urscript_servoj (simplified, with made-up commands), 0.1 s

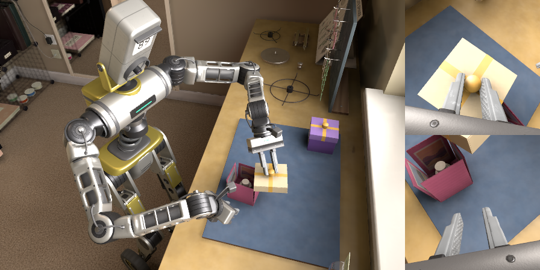R joints 55 27 -49 89 -98 77 -38, 501 -30 124, 7 64 -76, 99 -11 0, 30. L joints 73 49 -69 106 -112 63 19, 544 139 182, 52 -37 -77, -60 -80 -3, 24. Torso joints 440. Base. Camera 854 -546 1073, -47 54 -70, 78 63 -5
right: servoj([0.9565, 0.4784, -0.8606, 1.5541, -1.7168, 1.3433, -0.6589])
right: rq_move(185)
left: servoj([1.2755, 0.8521, -1.2052, 1.8486, -1.9591, 1.1008, 0.3273])
left: rq_move(200)
set_torso([0.440])
set_base([0.000, 0.000, 0.0000])

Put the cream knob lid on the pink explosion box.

right: servoj([0.9577, 0.4784, -0.8609, 1.5553, -1.7177, 1.3441, -0.6568])
left: servoj([1.2407, 0.9763, -1.1945, 2.0376, -1.8971, 1.0598, 0.2547])
left: rq_move(206)
